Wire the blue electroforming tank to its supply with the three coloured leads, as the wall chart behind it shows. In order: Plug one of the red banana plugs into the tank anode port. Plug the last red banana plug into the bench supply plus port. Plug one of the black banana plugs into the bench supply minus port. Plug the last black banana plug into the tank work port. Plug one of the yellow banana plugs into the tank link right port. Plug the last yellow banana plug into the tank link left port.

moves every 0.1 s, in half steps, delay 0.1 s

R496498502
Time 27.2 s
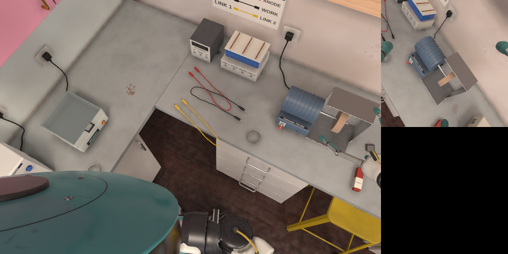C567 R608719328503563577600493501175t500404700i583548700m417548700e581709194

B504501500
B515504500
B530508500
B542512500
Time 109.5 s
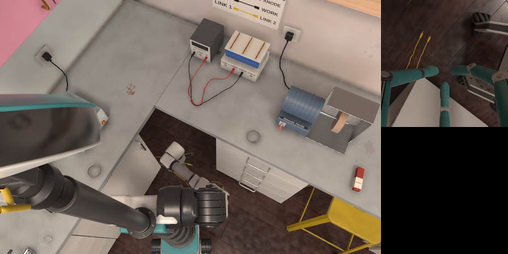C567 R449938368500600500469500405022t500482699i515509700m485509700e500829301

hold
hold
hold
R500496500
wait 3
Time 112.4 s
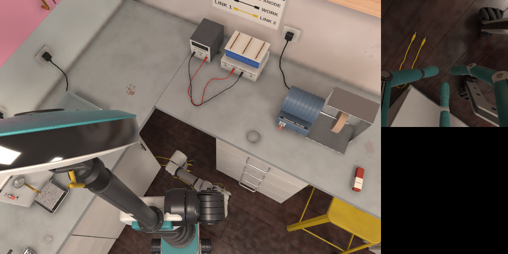C567 R449975367500600499469499405022t500482699i515509700m485509700e504864305

R498548498e508552505
R498550498e507552507
R498550498e507552507
R500548498e508552505
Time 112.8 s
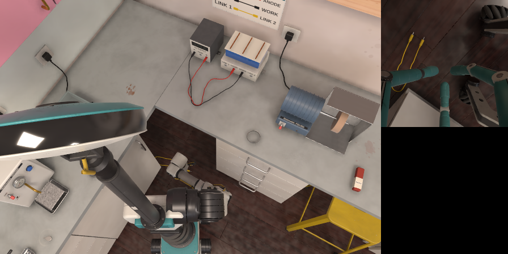C567 R449984367500600499469499405022t500482699i515509700m485509700e505874306

R500546498e510552505
R500550498e507552507
R500550498e507552507
R498548498e507552507
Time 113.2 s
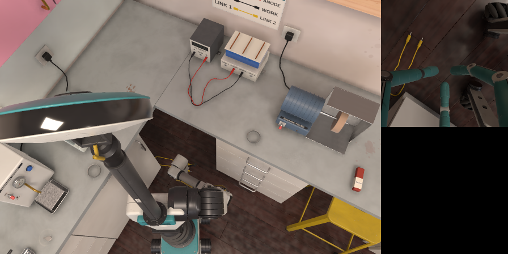C567 R449993366500600499469499405022t500482699i515509700m485509700e507883307

R498544498500500500500e509552507
R498548498e507552507
R500546498e509552507
R500548498e507552507
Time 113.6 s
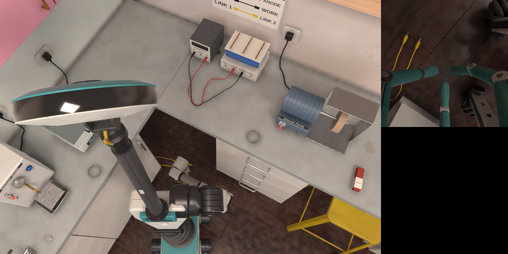C567 R449999366500600499469499405022t500482699i515509700m485509700e508893308

R500548498e509552509
R500546500500500500500e509552509
R500548500e509552509
R500548498e507552509
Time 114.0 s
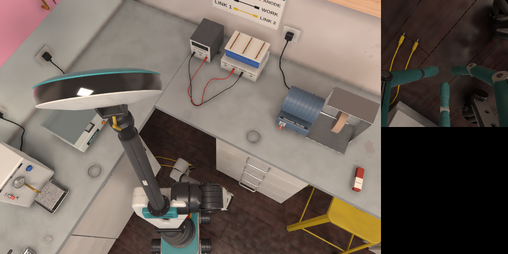C567 R449999366500600499469499405022t500482699i515509700m485509700e510902309

R500548498e507552509
R500546500e509552509
R500546500e509552511
R498546500e509552511
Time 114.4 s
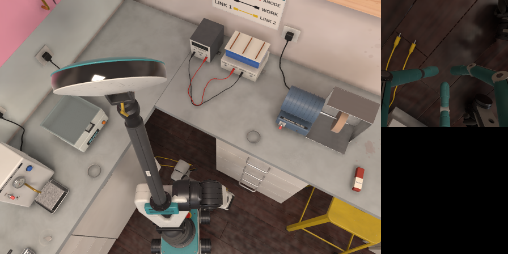C567 R449999366500600498469499405022t500482699i515509700m485509700e511911311

R498546500e509552511
R500546502e509552511
R500544504e509552511
R500540504e511552511
